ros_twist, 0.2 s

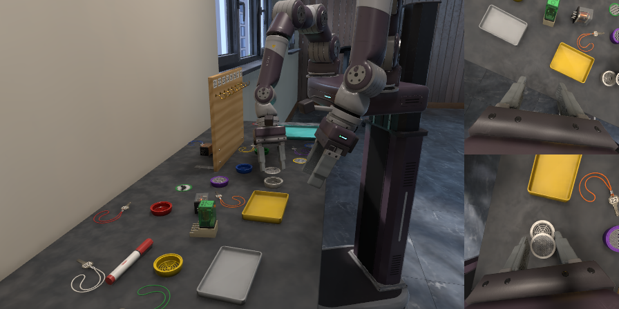R 370 187 54, 0 39 -92, 100 -2 -1, 51. L 357 468 142, 42 -7 -91, -18 -98 -1, 62. Base. Camera 620 1101 429, -13 -93 -33, -99 15 -4

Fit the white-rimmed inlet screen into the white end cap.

right_twist: {linear: {x: 0.007, y: 0.066, z: -0.029}, angular: {x: 0.00, y: 0.00, z: 0.00}}
right_gripper: {position: 0.045}
left_twist: {linear: {x: 0.000, y: 0.000, z: 0.000}, angular: {x: 0.00, y: 0.00, z: 0.00}}
left_gripper: {position: 0.062}
cmd_vel: {linear: {x: 0.000, y: 0.000}, angular: {z: 0.00}}
